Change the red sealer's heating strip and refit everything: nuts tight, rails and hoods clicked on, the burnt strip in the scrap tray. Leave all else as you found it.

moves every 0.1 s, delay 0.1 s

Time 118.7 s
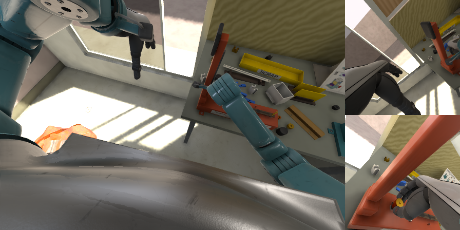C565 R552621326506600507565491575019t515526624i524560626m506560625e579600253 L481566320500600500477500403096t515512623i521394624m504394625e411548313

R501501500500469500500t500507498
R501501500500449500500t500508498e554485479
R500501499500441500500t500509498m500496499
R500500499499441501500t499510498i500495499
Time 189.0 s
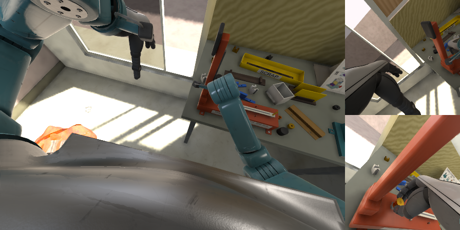C565 R552621326506600506567492573018t515529624i524562625m506562626e567606248 L481566320500600500477500403096t515512623i521394624m504394625e411548314

R501500500500491500500t500499500i500503500m500502500
R501501500500471500500t500499500i500503500m500503500e531500487
R501501500500452500500t500495500i500506500m500508500
R501500499501443500500t500495499
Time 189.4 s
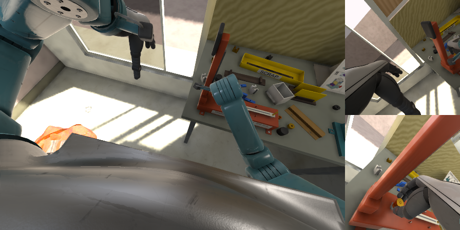C565 R552621326505600507555491583023t515526625i524564625m506564626e572606246 L481566320500600500477500403096t515512623i521394624m504394625e411548313

R500500499502441501500t500496499i500504500m500504499
R500500499504442502500t500500499
R500500499505444503500t500501500
R501499499504446503500
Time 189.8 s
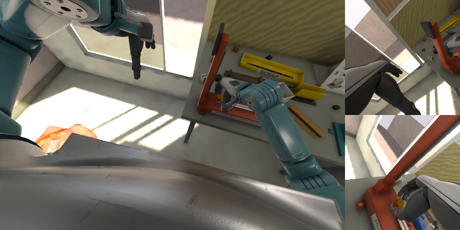C565 R552622326498599511475489596033t515522624i524570625m506570625e596599239 L481566320500600500477500403096t515512623i521394624m504394625e411548313

R502499500502448503500
R502499502501447503500
R501499502500443502500e489482545
R500499502500441501500
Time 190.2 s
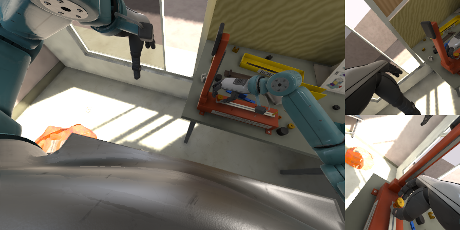C565 R552622326487599508415485550032t515523624i524570625m506570625e607586247 L481566320500600500477500403096t515512623i521394624m504394625e411548313

R499499501499440501500
R498498501500440498500
R497498500502440495500
R497499499503440494500e449458549
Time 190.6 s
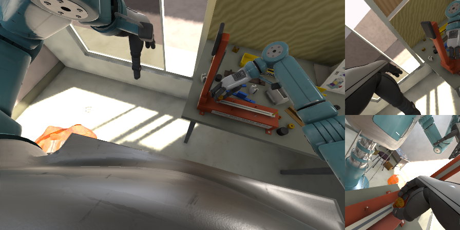C565 R552621326485599495407484468032t515523624i524570625m506570625e594576271 L481566320500600500477500403096t515512623i521394624m504394625e411548313

R499499499502440495500e446456541
R502498500502454497500
R502498501501477498500
R501500500
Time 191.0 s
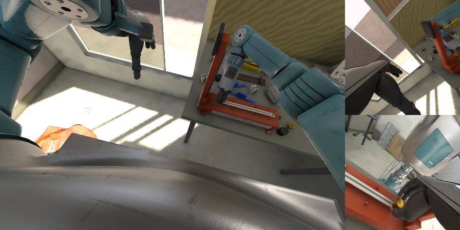C565 R552621326495600492458491410032t515523624i524570625m506570625e574561287 L481566320500600500477500403096t515512623i521394624m504394625e411548313

hold
hold
hold
Rt500502500i500498500m500498500
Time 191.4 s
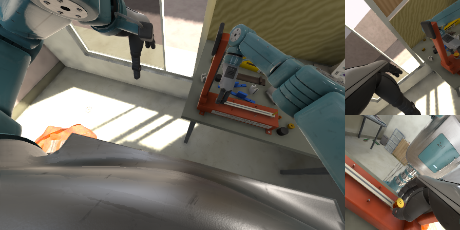C565 R552621326497600492463491407032t515523624i524570625m506570625e572561288 L481566320500600500477500403096t515512623i521394624m504394625e411548313

Rt500504500i500496500m500496500
Rt500504500
Rt500504500i500496500m500496500
Rt500504500i500496500m500496500
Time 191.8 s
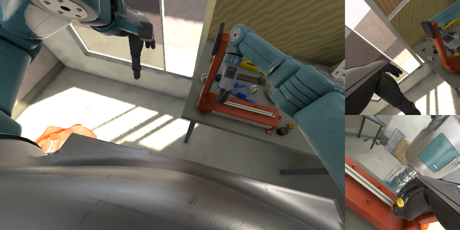C565 R552621326497600492463491407025t515526624i524566625m506567625e572561288 L481566320500600500477500403096t515512623i521394624m504394625e411548313

Rt500499500i500496500m500496500
Ri500496500m500496500
Ri500496500m500496500
Ri500495500m500496500
Rt500504499i499499499m500500499
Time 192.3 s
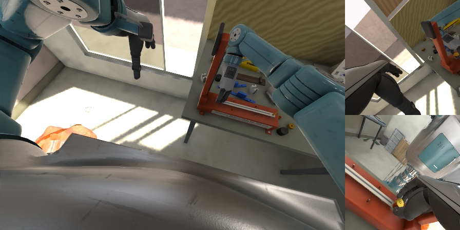C565 R552621326497600492463491407021t515525624i524561625m506562625e572561288 L481566320500600500477500403096t515512623i521394624m504394625e411548314

Rt501509499i499498499m500498499
Rt501512498i499497499m500497498
R500500500500504500500t501510498i499496499m500496498
R500501500500524500500t501510498i499494498m500494498
R500501500500546500500e551516477
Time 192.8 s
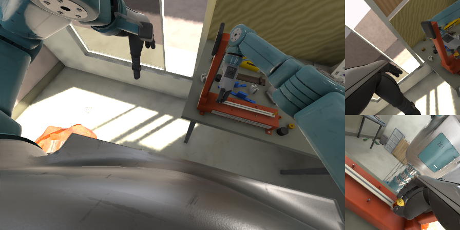C565 R552621326497600492461492408018t515528624i524561625m506562625e573561288 L481566320500600500477500403096t515512623i521394624m504394625e411548313

R500501500500557500500
R500501500500559501500
R500500500501560501500e556519450
R500500500501560500500
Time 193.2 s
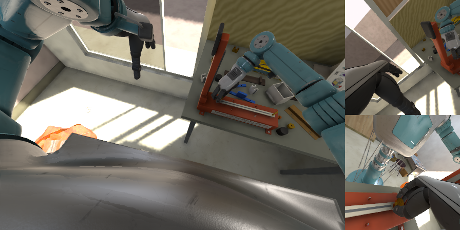C565 R552621326493600496409492459018t515528624i524561625m506562625e596569275 L481566320500600500477500403096t515512623i521394624m504394625e411549314

R500501500500558501500
R500501500501555501500e527512457
R499500499501553501500e510525460
R499500500501552501500e495534466
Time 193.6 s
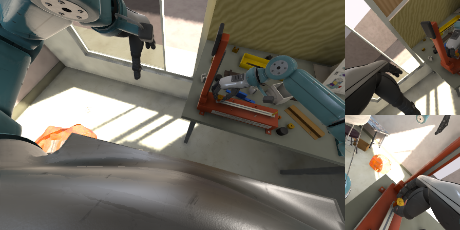C565 R552622326494600503409493541018t515528624i524561625m506561625e612574255 L481566320500600500477500403096t515512623i521394624m504394625e411549313

R500501500501553501500
R500500500501555500500
R500500501500557500500
R500500501500559500500
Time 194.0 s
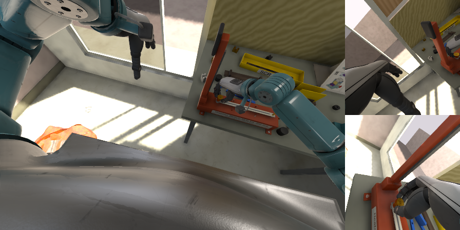C565 R552621326497600507463492593017t514528624i524561625m506561625e608587245 L481566320500600500477500403096t515512623i521394624m504394625e411548314

R500500501501560499500
R500500501501561499500
R500500500500550499500
R500500500500526499500t502512497i499496499m500496499
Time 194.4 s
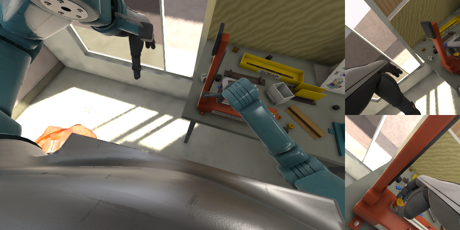C565 R553621326503600508547492588018t514527625i524560625m506560625e586600249 L481566320500600500477500403096t515512623i521394624m504394625e411548314

hold
R500500500500501499500
hold
hold
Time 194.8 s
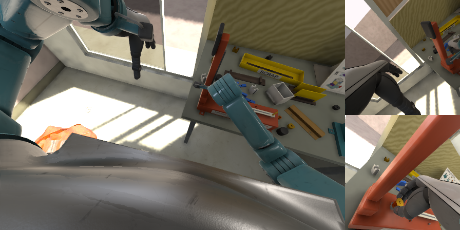C565 R553621326506600507566491575018t514528624i524560625m507561625e578601252 L481566320500600500477500403096t515512623i521394624m504394625e411548314

R500500500499503500500t502506499i499498500m500498499
R500500500499506500500t500501500i500499500m500499500
R500500500500502499500t500499500i500501500m500501500
R500500500500491499500t500498500i500502500m500502500
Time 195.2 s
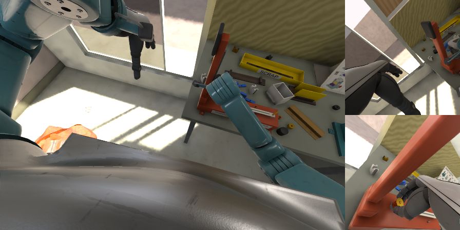C565 R553621326506600506569491572019t514527625i524561626m507561626e577601253 L481566320500600500477500403096t515512623i521394624m504394625e411548313

R500501500499470500500t500498500i500503500m500503500
R500501500499452500500t500498500i500503500m500503500e551489480
R500500500501443500500t501495500i500507500m500508500
R500500499502441501500t501496500
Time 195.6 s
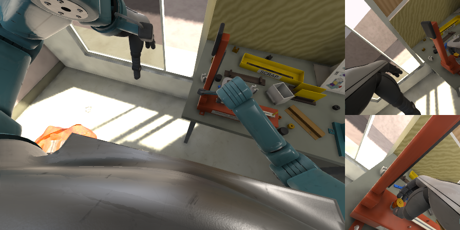C565 R553622326504600508537491592024t514525625i524564625m507564626e588599248 L481566320500600500477500403096t515512623i521394624m504394625e411549313

R500500498503443502500t501499500m500505500
R500500498505445503500i500502500
R501500499505449503500
R503499501503454503500t500501500
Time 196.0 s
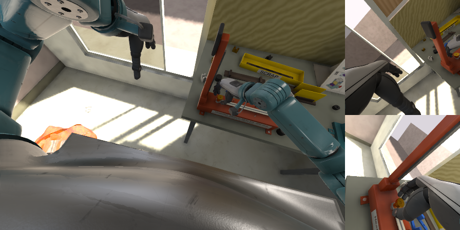C565 R552622326495599512457487589033t515522625i524570626m507571626e609587242 L481566320500600500477500403096t515512623i521394624m504394625e411549313

R502499502500456502500
R501500502499454502500
R500499501500451502500
R499499501500448501500
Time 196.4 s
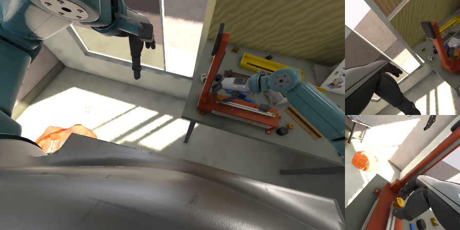C565 R553622326486599506411485543032t515523625i524570626m507571626e613577251 L481566320500600500477500403096t515512623i521394624m504394625e411549313

R498499501500444500500
R498499501501441498500
R498499500502440495500
R499499500503440493500
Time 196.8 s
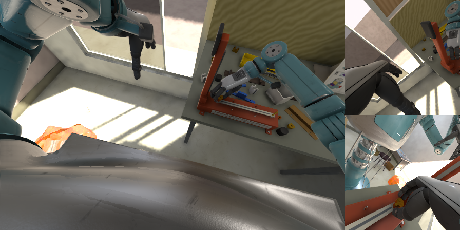C565 R552622326484599495407484466032t515523625i524570626m507571626e596572272 L481566320500600500477500403096t515512623i521394624m504394625e411548313

R499500500503441495500
R500499500502456497500
R501499500501479498500
R502500500500494498500
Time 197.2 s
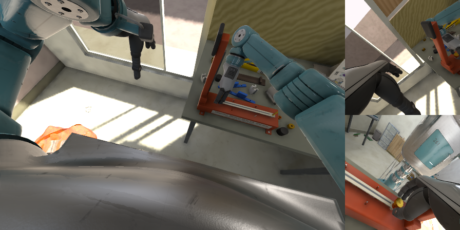C565 R552621326495600491459490410032t515523625i524570626m507571626e573562287 L481566320500600500477500403096t515512623i521394624m504394625e411548313

hold
hold
hold
hold
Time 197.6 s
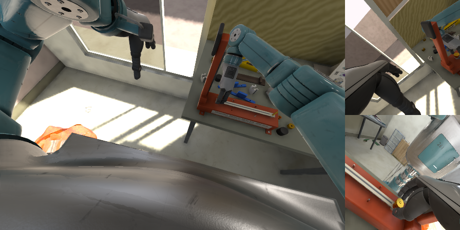C565 R552621326497600491463491407032t515523625i524570626m507571626e571561288 L481566320500600500477500403096t515512623i521394624m504394625e411549313

Rt500505500i500496500m500496500
Rt500506500i500494500m500494500
Rt500506500
Rt500506500i500494500m500494500
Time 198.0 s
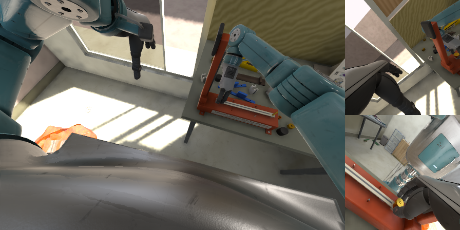C565 R552621326497600491463491407024t515527625i524566626m507566626e571561288 L481566320500600500477500403096t515512623i521394624m504394625e411549313

Rt500500499i500494500m500494500
Ri500494500m500494500
Rt500503499i500498499m500498499
Rt501509499i499498499m500498498
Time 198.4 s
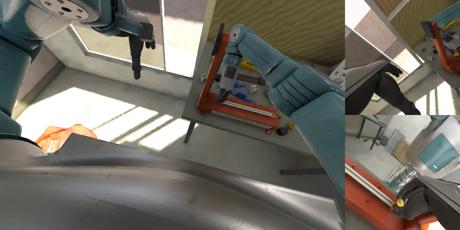C565 R552621326497600491463491407019t515526624i524560626m507561626e571561288 L481566320500600500477500403096t515512623i521394624m504394625e411549313

Rt501513498i499497499m499497498
R500500500t501514497i499495499m499495498
R500500500501505500500i499495498
R500501499501526500500m500494498e536506490
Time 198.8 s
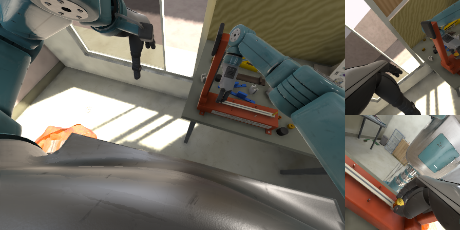C565 R552621326497600492463491408017t515529625i524561626m506562626e571561288 L481566320500600500477500403096t515512623i521394624m504394625e411549313

R500501499500548500500
R500501499500558501500
R499501499500560501500
R500501500500560501500
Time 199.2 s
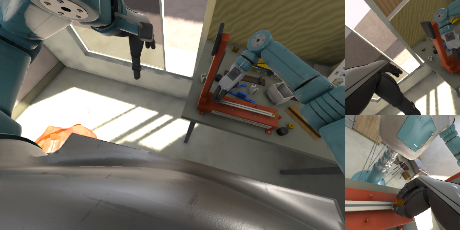C565 R552621326494600496413492451017t514529625i524561625m506562626e591567279 L481566320500600500477500403096t515512623i521394624m504394625e411548313

R500501500500559501500
R500500500501554501500
R500501500501550500500
R499501500501548500500e515511467
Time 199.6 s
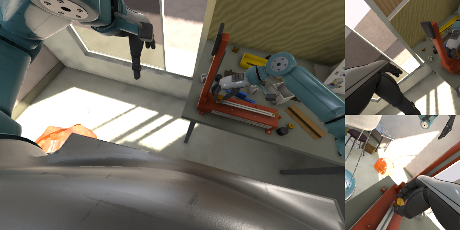C565 R552621326493600502405493531017t514529625i524561625m506562626e610574259 L481566320500600500477500403096t515512623i521394624m504394625e411549313

R499501500501549501500e499527469
R499501501500550501500e487535474
R500501501500553500500
R500501501501556500500
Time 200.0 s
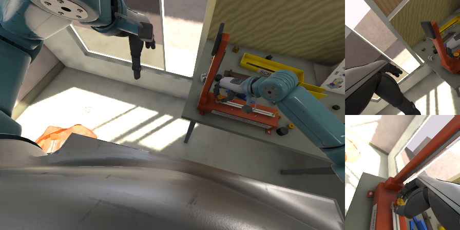C565 R552622326496600506448493585017t514529625i524561625m506562626e611583247 L481566320500600500477500403096t515512623i521394624m504394625e411549314

R500500502501559500500
R500500502501561499500
R501500502500561499500
R501500501500555499500
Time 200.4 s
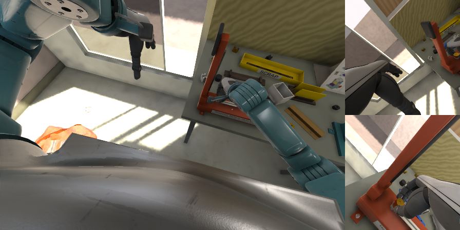C565 R552622326502600508530492595017t514529625i524561625m506561626e595596247 L481566320500600500477500403096t515512623i521394624m504394625e411549314

R501500500500534499500
R501500500500513499500
R501500500
hold
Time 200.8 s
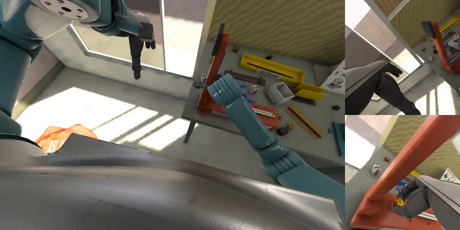C565 R552622326505600507566492575017t514529625i524561625m506561626e579601252 L481566320500600500477500403096t515512623i521394624m504394625e411548313

R500500501499501499500t502509498i499497499m500496498
R501500500499504499500t501503500i500499500m500499500
R501500500500506499500t500499500i500501500m500501500
R500500500500501500500t500499500i500501500m500502500
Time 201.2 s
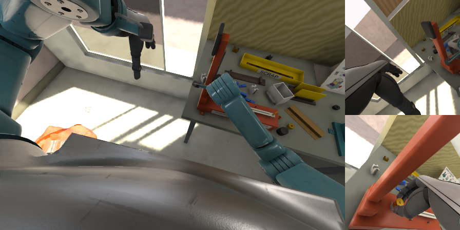C565 R552621326506600506568491572019t515528625i524561625m506562626e578601253 L481566320500600500477500403096t515512623i521394624m504394625e411549313

R500501500500490500500t500499500i500502500m500502500e513498497
R501501500499469500500t500498500i500503500m500503500
R501501500499450500500t500494499i500507500m500507500
R501500500501442500500e560479477
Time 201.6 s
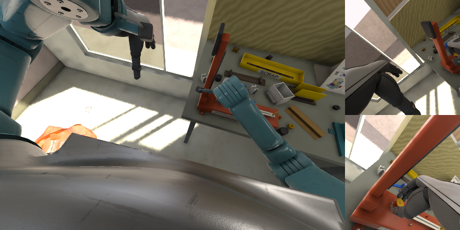C565 R553622326504600507545492589024t514525625i524564625m506565626e584600251 L481566320500600500477500403096t515512623i521394624m504394625e411548313

R500500499502441501500t501497499i500505500
R499500498504443502500t501500500
R500500498506446503500t501502500
R502500499504450503500
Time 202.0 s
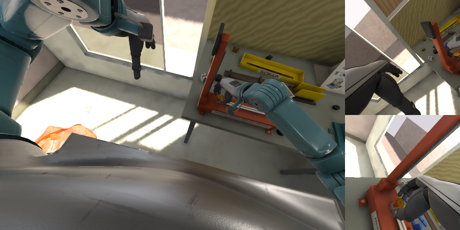C565 R552622326496599511464488592033t515522624i524570625m506570626e607589243 L481566320500600500477500403096t515512623i521394624m504394625e411549313

R503499501502454503500
R502499503501456502500
R501500502500454501500
R499499501500451501500
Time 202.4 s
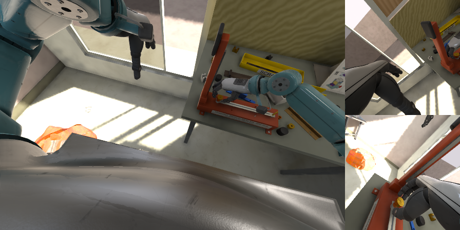C565 R553622326487599508414484549032t515523624i524570625m506570626e615577248 L481566320500600500477500403096t515512623i521394624m504394625e411549313

R499498502500447501500
R499499502499443500500
R498499501500441498500
R497499500502440495500
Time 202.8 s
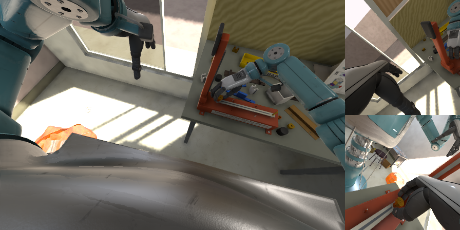C565 R552622326484599496405483474032t515523624i524570625m506570626e602574267 L481566320500600500477500403096t515512623i521394624m504394625e411548313

R498500499504440494500
R500499499503441495500
R501499500501458496500
R500499500500481498500
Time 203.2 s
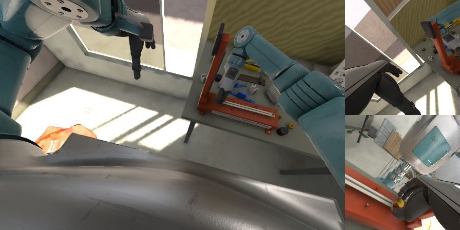C565 R552621326495599492456490411032t515523624i524570625m506570626e577563286 L481566320500600500477500403096t515512623i521394624m504394625e411548313

hold
hold
hold
hold
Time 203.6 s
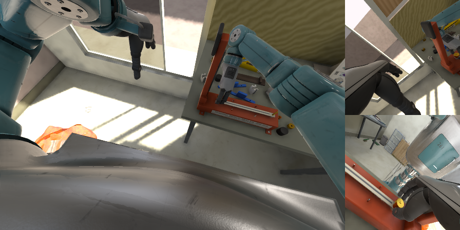C565 R552621326496600491463490407032t515523624i524570625m506570626e571561288 L481566320500600500477500403096t515512623i521394624m504394625e411548313

hold
R500501500
hold
hold
Rt500501500i500499500m500498499
